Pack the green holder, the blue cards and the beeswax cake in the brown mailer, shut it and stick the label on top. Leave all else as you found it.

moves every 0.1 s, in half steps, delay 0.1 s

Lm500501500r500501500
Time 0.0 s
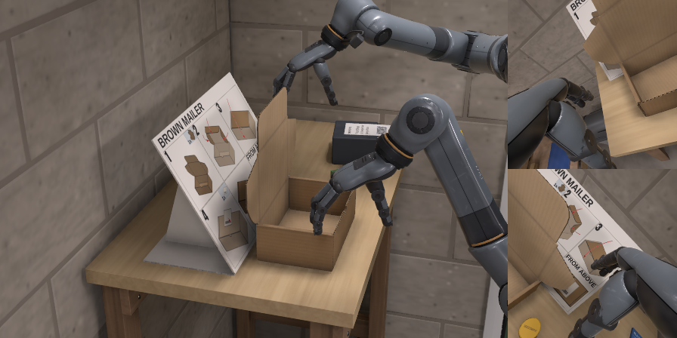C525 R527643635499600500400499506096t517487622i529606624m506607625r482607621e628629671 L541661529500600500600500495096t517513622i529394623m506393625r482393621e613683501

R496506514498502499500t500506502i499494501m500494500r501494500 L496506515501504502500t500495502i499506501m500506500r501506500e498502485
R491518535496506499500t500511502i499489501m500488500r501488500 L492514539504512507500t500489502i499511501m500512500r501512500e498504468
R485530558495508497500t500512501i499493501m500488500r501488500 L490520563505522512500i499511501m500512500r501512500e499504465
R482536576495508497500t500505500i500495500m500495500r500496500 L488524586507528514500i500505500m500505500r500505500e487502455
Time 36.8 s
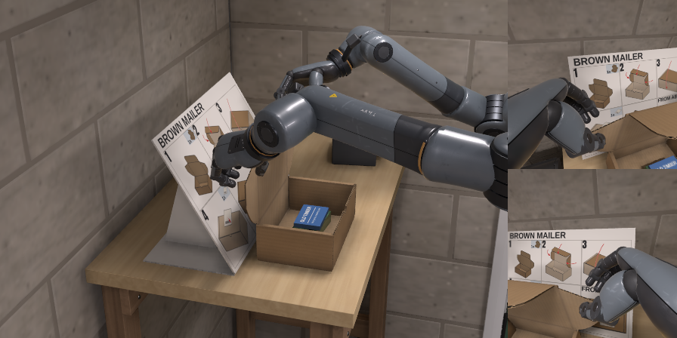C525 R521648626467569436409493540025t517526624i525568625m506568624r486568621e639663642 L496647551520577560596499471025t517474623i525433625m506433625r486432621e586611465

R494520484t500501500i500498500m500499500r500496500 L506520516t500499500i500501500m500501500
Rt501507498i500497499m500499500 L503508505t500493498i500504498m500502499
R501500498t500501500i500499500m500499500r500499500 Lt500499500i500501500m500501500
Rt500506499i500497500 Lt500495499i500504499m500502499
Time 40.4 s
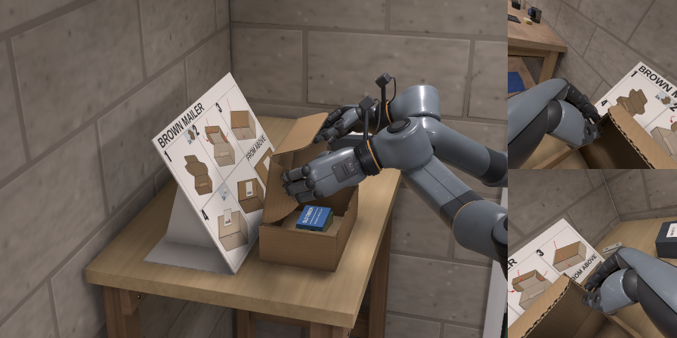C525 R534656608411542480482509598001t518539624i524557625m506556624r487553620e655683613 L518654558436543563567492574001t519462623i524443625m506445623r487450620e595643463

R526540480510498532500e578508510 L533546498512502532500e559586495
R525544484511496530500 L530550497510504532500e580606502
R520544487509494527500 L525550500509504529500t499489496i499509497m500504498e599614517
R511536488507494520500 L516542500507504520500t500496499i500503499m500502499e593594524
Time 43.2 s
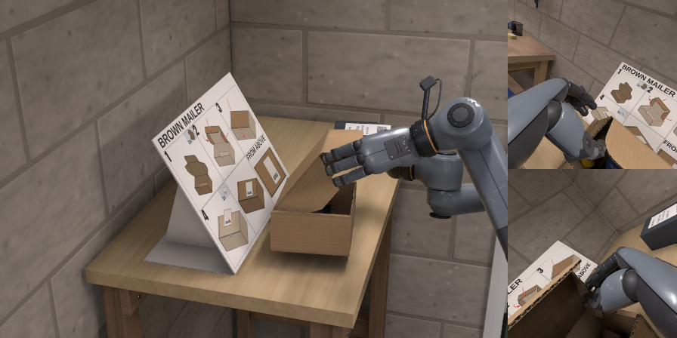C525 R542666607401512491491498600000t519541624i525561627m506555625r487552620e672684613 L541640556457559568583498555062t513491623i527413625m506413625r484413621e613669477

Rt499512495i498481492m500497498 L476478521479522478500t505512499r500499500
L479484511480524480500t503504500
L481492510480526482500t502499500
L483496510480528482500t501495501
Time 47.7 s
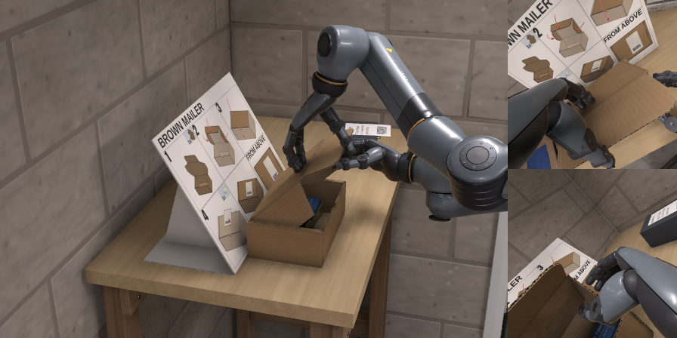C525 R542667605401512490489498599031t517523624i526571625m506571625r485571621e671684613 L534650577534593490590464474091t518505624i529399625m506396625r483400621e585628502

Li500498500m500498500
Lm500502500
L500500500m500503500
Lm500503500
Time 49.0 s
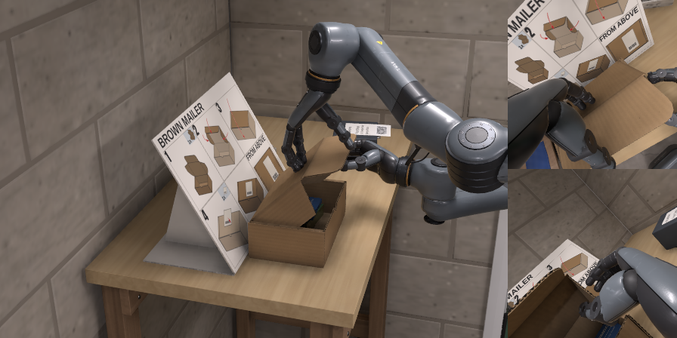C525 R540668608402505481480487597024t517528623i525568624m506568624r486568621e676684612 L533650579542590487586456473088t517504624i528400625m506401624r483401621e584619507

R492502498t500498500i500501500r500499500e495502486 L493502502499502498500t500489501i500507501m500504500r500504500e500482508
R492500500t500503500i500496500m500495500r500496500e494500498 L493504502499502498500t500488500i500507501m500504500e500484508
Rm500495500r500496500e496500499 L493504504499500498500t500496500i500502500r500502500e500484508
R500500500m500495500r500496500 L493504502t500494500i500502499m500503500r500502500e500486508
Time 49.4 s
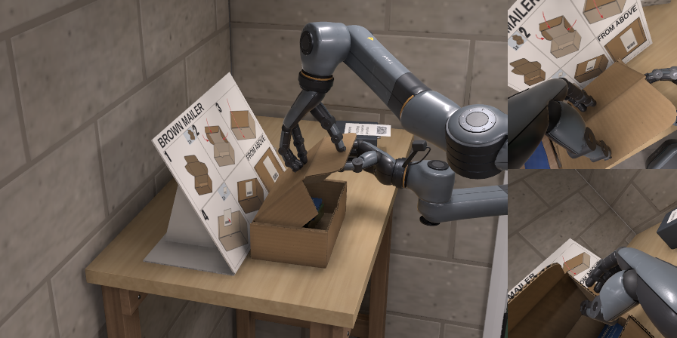C525 R538668608402504480480487597019t517529623i525565625m506565625r486565621e675685610 L531650580544589485585454473065t517490626i527411628m506405625r483405621e584616509

Rt500504500i500495500m500495500r500496500 L493504502501500496500t500499499i500498498m500502500r500503500e502486507
Ri500495500m500495500r500496500 L493504502t500496499i500499498m500502500e501492513
Rt499504500i500495500m500495500r500496500 L494504500499500498500t500496499i500501498m500503500r500503500e504494509
Rt499504500i500500499m500495500r500495500 L496502501t500493499i500504499m500506500e502494507
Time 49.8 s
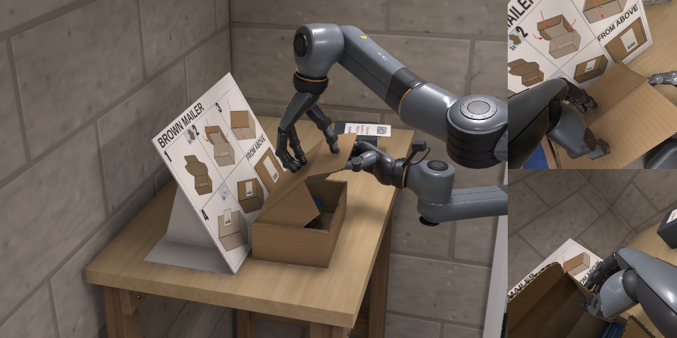C525 R539668608402504480480486597010t517533623i525560625m506559625r486560621e675685610 L530651581546588486583452473059t518486625i527412627m506408625r483408621e585613511

Rt500504500i500501500m500495500r500495500 Lt499512499i500497499m500501500e501498502
Rt500504500i500502500m500497500r500495500
Rt500504500m500500499r500496500
Rt501505498i500497499m500497498 Li500498499
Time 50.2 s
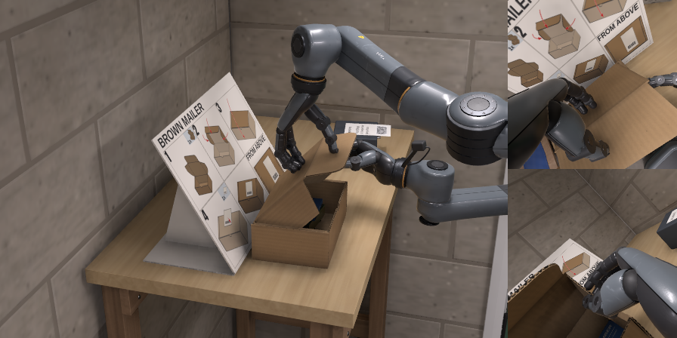C525 R539668608402504480480487597005t517537624i525561625m506556626r487554621e675685610 L530651581546588485583452473067t517494624i527410625m506410625r483409621e585613511

Rt501510496i499493498m500494497
Rt502515494i499490497m500492497
Rr500497499
R502498499i500494498m500492497
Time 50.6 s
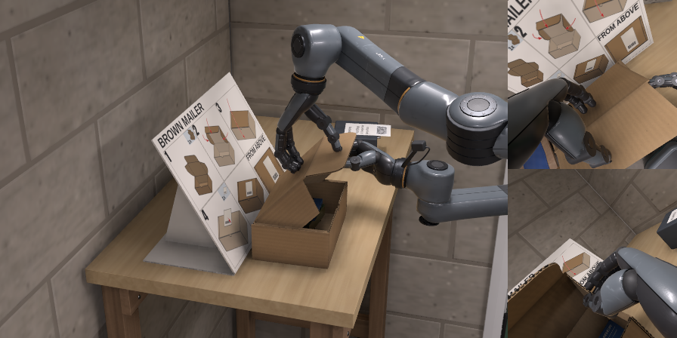C525 R539668608402504480480486597001t517539623i524557624m506556625r487552621e675685610 L530651581546588485583452473071t516497624i528409625m506409625r483409621e585613511

hold
R502500499500498500500
R502500501
hold
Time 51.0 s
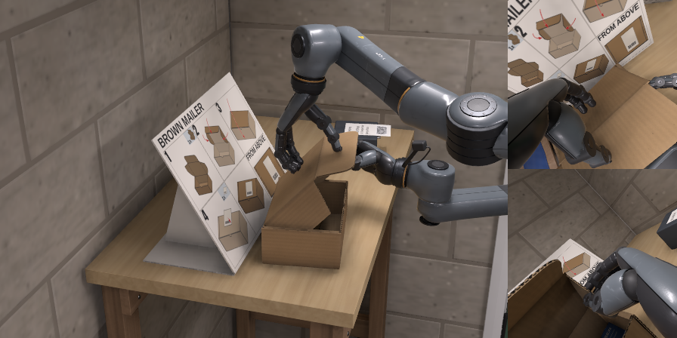C525 R539668607402504480480486597000t517540623i524557624m506555625r487551621e675685610 L530651581546588485583452473071t516497624i528409625m506409625r483409621e585613511

hold
L503500497500496500500
L507498496500492500500t500501500m500499500r500499500
L510498494500488500500e494502482
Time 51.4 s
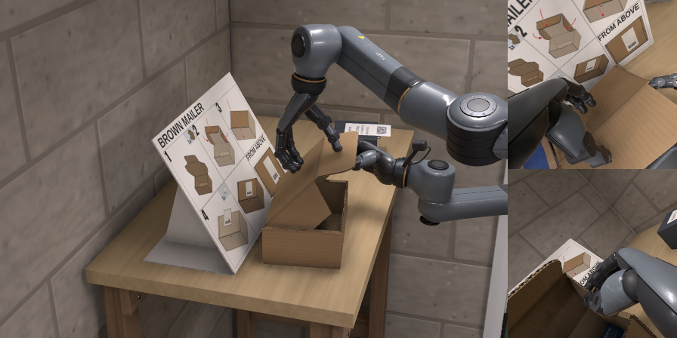C525 R539668608402504480479486597000t517539623i524557624m506555625r487551621e675685610 L530651580546588486584452475071t516497624i528409625m506409625r483409621e585614510

L512500493501484498500e495504478
R500500500500500500500 L512502493499486502500
L509504496500490506500
L507508498503496511500
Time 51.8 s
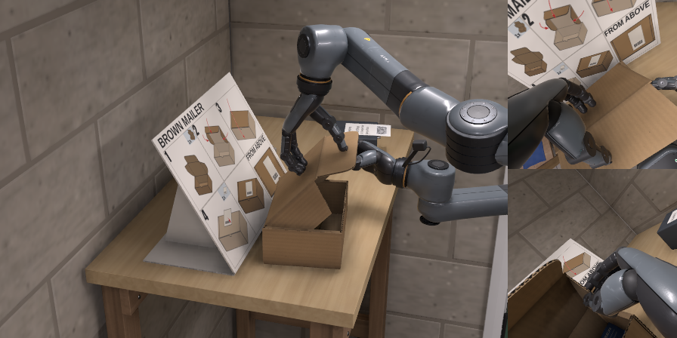C525 R539668608402504480480486597000t517539623i524557624m506555625r487551621e675685610 L532651579546588491587453483072t516497624i528409625m506409625r483409621e584615505

L504510499504498516500t500501500i500499500
L504512499503500519500
L502512501503500519500t501500500i500500501
L500512500504500517500i500501500
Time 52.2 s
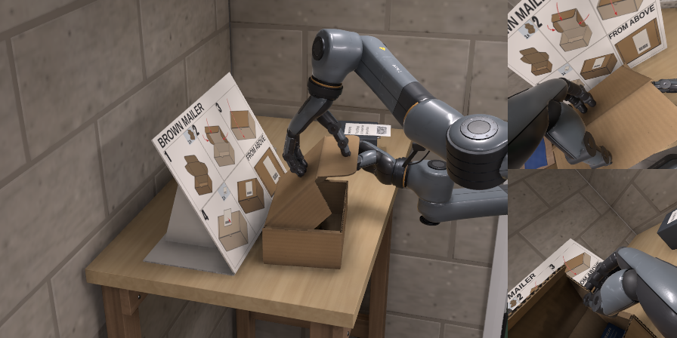C525 R539668608402504480480486597000t517539623i524557624m506555625r487551621e675685610 L533653579535594494592465483073t516498624i528409625m506409625r483408621e583620499

L500512500502500517500m500501500r500501500
L500512500502500517500t500496500
L500512500504500516500t500489501i500504501m500503500r500502500
L500510500505500514500t501483500i499508500m500505499r500501500
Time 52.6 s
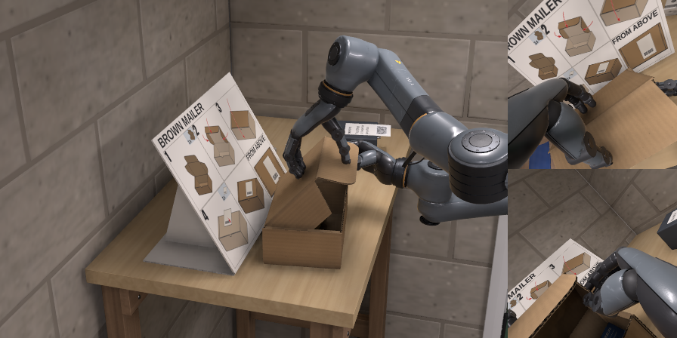C525 R539668608402504480480486597000t517539623i524557624m506555625r487551621e675685610 L532656579523597496596477483072t517498624i528410625m506409625r483409621e583623494

L498508499503500511500t501486500i500506500r501506500
L500506500500500506500t500495500i500503500m500502500
Rt500514495i500494498m500493497r500498499 L500504500t500497500i500503500m500504501r501508500
Li500504500r501506500
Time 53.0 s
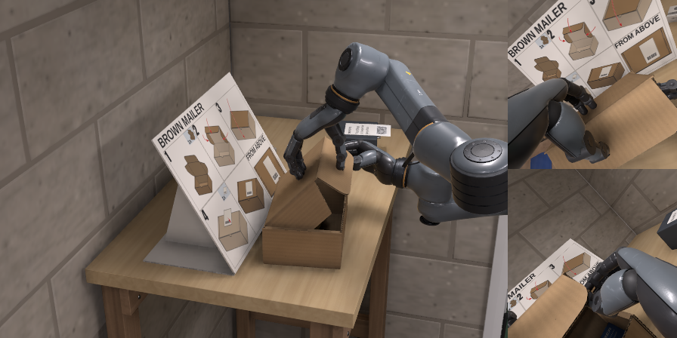C525 R539668608402504480480486597000t517539623i524557624m506555625r487551621e675685610 L532657579516599497597484483060t517490624i527414625m506413624r484415621e583624492

L500502500500500500500t500498500i500503500m500503500
Lt500499500i500501500
Rt501512496i500495498m500494497 Lt500500499m500502500
Rt500505499i500498500m500497499r500499500 Lm500501500
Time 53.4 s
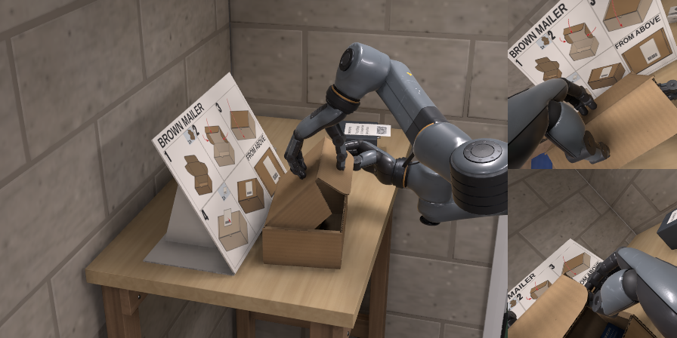C525 R539668608402504480480486597000t516539623i524557624m506555625r487551620e675685610 L532657579515599498597485483060t517491624i527415625m506414625r484420621e583624492

Rt500499500i500501500m500501500r500501500 Li501500500
Ri500501500 Lt500499500
Rt500499500i500502500m500502500r500502500
Rt500498500i500502500m500503500r500503500 Lt500499501
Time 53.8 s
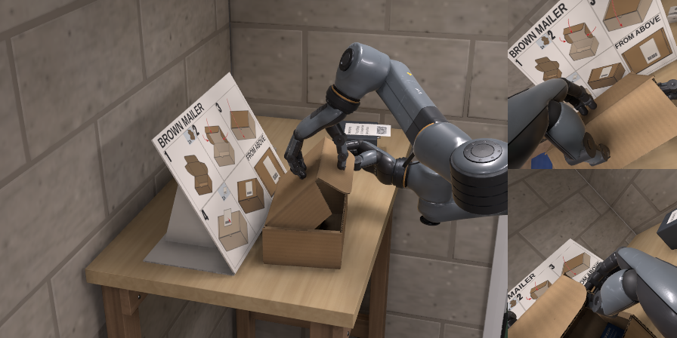C525 R539668608402504480480486597004t516537623i525558624m506556625r487552621e675685610 L532657579515599498597485483062t516492623i527415625m506414625r484420621e583624492

Rt500496500i500505500m500506500r500506500
Rt500489500i501510500m500512499r499511500 Lt500499500
Rt500487500i501513500m500513499r499515500 L500502500
Rt500489500i501509500r499513500
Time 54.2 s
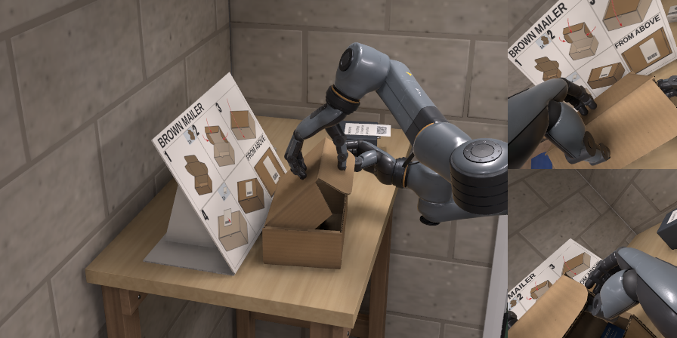C525 R539668608402504480479486597023t516528623i525568624m506567624r486563621e675685610 L532657579515599497597484483062t516493623i527415625m506414625r484420621e583624492

Ri500503500r499509500 Lt500499500
hold
R502500501t501499500
R520498503502500494500e519498507
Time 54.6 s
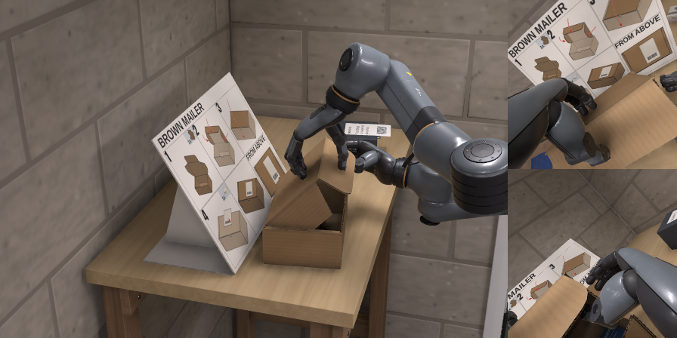C525 R539668608402504480479486597033t516522623i526571624m506572624r485572621e675685610 L532657579515599497597484483062t516493623i527415625m506414625r484420621e583624492

R544498505503502488500i500501500e542496505
R567496511504502485500e566492499
R584496520505502481500e583484497
R577502537509500482500e580476517 L500502500499500502500
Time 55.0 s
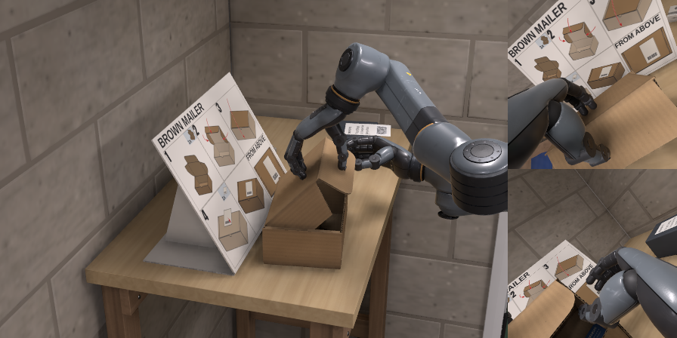C525 R552668610403516481479486597033t517522623i526572624m506572624r485572621e688683610 L532657579516599497597484483062t516493623i527415625m506414625r484420621e583624493

R558510554516494486500 L502502501500500506500t500498500
R541516550524490486500 L502504501501500511500t500492500i500503500m500502500
R530516535529490485500 L502506499503500513500t501493500
R525516523529490485500 L501508496503498513500t501492500i500504500m500503500r500501500
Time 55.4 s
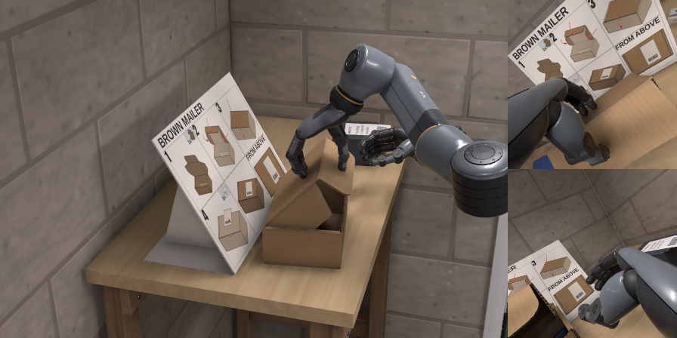C525 R563671620407530480471473592033t517522623i526572624m506572624r485572621e701676620 L533657579509600498598491482058t516490623i527416625m506415625r484420621e583625491

R523514516531492485500 L501508496502498515500t501493500i500504500m500504500r500502500e500502484
R524514519533494486500 L502510499502500515500i500504500r500503500
R525512523533496486500e523468537 L502512499504500516500t500494500i500504500m500504500
R526510525533496486500e523466537 L501514498504500516500t500494500r500503500
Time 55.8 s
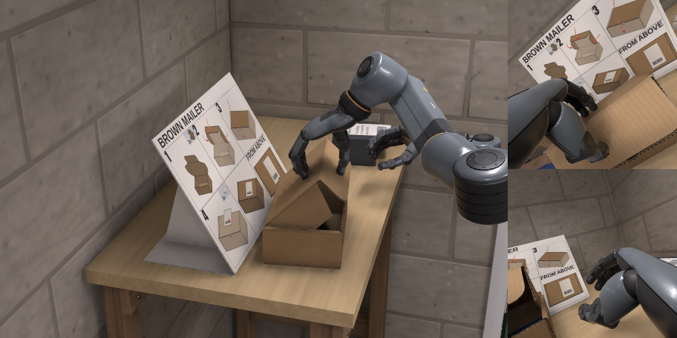C525 R568674625412544484463456582033t517522623i526572624m506572624r485572621e706670628 L533659579498600500598502483053t516488623i527419625m506418625r485422621e584627487

R527510530532498488500e525466529 L501516498504500517500t500493500i500503500
R528508536534500490500e527468524 L501518498502500517500
R529506541534502490500t500501500m500499500r500499500e526468521 L501520498502500515500t500495500
R528504544534504490500t500504500i500496500m500496500r500496500e526466519 L501520498502500515500t500499500i500501500
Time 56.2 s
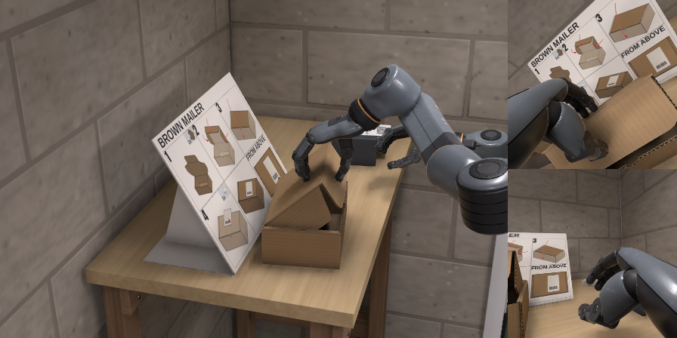C525 R575676633416554496458440568033t517522623i526572624m506572624r485572621e712663634 L533661579486599502597515483050t516486624i527421625m506420625r485424621e584629484

R528502551535504491500 L500520500504500516500t500501500i500499500m500499500r500499500
R530500559535504491500 L502520501504500516500
R530500566533504492500t500502500i500499500 L504520499504500517500
R534500575534504494500t500499500 L507520498503500519500
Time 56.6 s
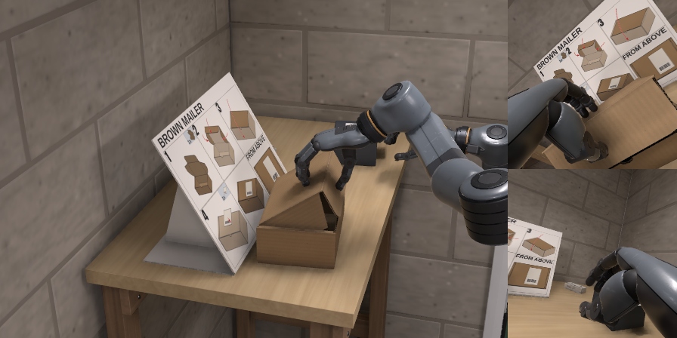C525 R581676646420558513456427552026t517526623i525568624m506568624r485568621e718654637 L533665579474596505595527483053t515489624i527420625m506419625r485423621e586632482

R537500580534506494500t500503500i500499500m500499500e523448524 L507520498503500519500m500501500
R543502581534506496500t500499500i500500501 L506522500504500517500t501498500
R546504584533504498500t500504499i500499500 L509522498502500515500t501500500i500498500m500498500r500498500
R537512580527502501500t500499500 L509518498502500507500t502500500
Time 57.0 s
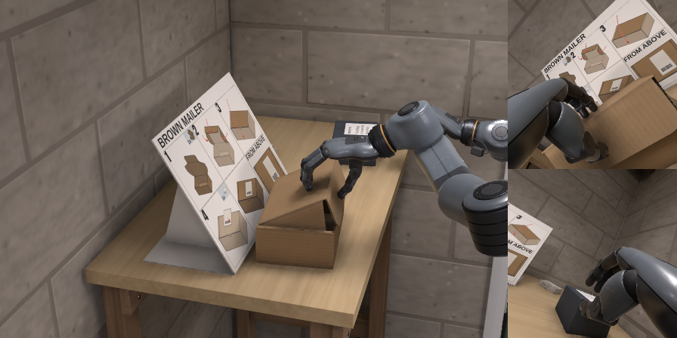C525 R591676664422554531456417533024t517527623i525568625m506567624r486568621e722642643 L535668579462592506591539484053t515489624i527419625m506419625r485422621e587636480

R521518570522500504500 L509514498501500496500
R501522554514500502500m500501500 L506508500498498483500t502503500i500497500m500497500r500497500
R483522535506502500500 L506504500495498472500t502502500i500499500m500499500r500499500
R483514518 L506504500492500467500t502505500i501494500m500495500r499491500e493486511
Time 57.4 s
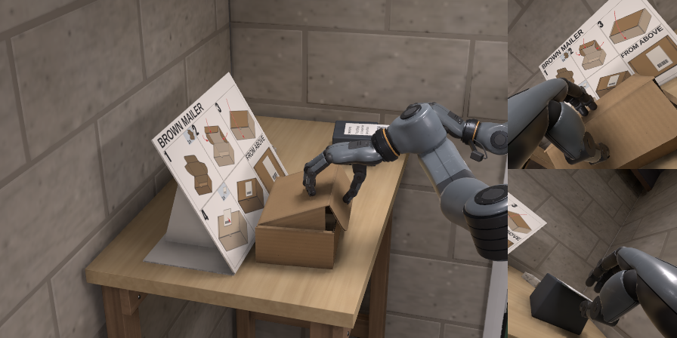C525 R592679676421549537457413524024t517527623i525567624m506568624r486568621e719640648 L537670578471596505594529484061t516492623i527415625m506414625r484419621e587636481

R492506506502500501500 L509508498493500465500t501503500i500497500m500498500
L511516499494500467500t501506500i501494500m500496500r499490500
L509522498495500470500t501506500r500496500
L507532498496500474500t500505500m500502501
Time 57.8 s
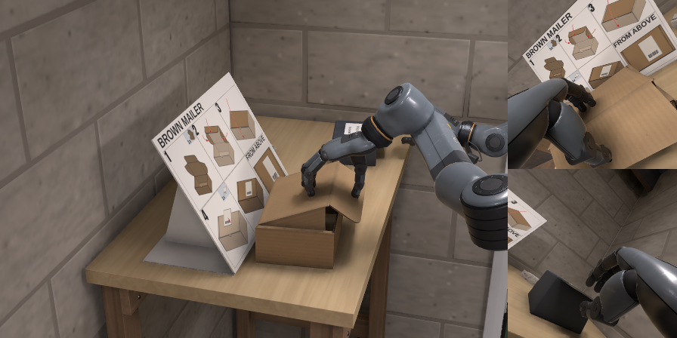C525 R591680677421548537458412523025t517527623i525567624m506568624r486568621e718640648 L539668578491600502598509483077t518498623i528406625m506404623r483409621e586633483

L504540499495500478500t499499500i500500499m500503502
L504548499495502478500t499495501i500502501m500503502
L504554499496502476500t500487501i499507501m500506502r500502500
L504558499496500476500t500481500i499513501m500509502
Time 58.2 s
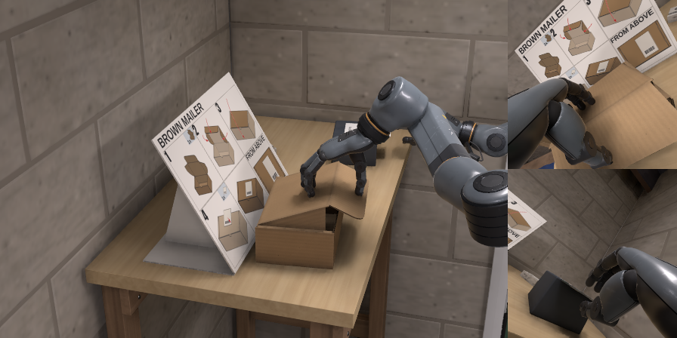C525 R592680676421548537458412523025t517527623i525567624m506568624r486568621e718640648 L540668578496600501598504483076t517495624i528404624m506402622r483407621e586633485

L504562499496500476500t501480499i499515501m500510502
L504564499i499515501m500511502
L507564498t500492499i499516501m500513503r501509500
Lt500500499i499514500r501511501
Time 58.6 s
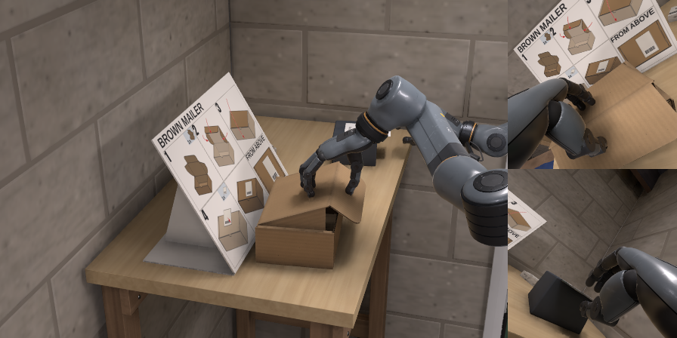C525 R592680676421548537458412523025t517527623i525567624m506568624r486568621e718640648 L539668578496600501599504484059t517480624i528406624m506403622r483408620e586633485

Lt500504500i499512501
Lm500511502r501511500
Lt500504500
R493504502 Lt500504500i499509501m500509502r501509500
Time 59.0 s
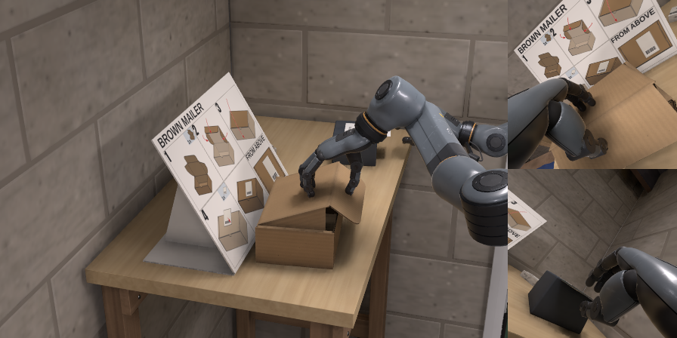C525 R591680676421548537458412523025t517527623i525567624m506568624r486568621e718641648 L539668578496600501599504483060t517483624i528408624m506405622r484410621e586633485

R490506506 Lt500504500i499508500
R490506506 Lt500503500
R491504504
Lt500502500
